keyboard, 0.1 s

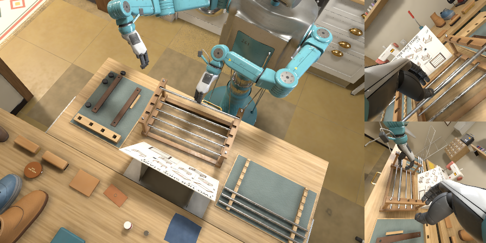R -128 919 722, 1 100 0, 52 0 -86, 37, tips 15 21 125, 21 73 126, 4 73 126. L 135 1045 625, -4 100 -7, 43 8 90, 19, tips 15 -30 124, 21 -64 125, 4 -64 125. Base. Camera 1271, 5 90 43, 100 -5 0

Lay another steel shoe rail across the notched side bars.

L> x1 B 2 18 -2.2
